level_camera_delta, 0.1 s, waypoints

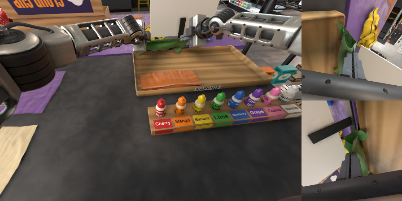R 154 254 625, -36 54 76, 7 83 -56, 2. L -29 264 609, 18 53 83, -7 -83 55, 2. Base. Head -8 48. Camera 366, 0 74 67, 100 0 0

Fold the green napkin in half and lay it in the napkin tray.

R501500496497500499498 L501500495496499500498 E499499
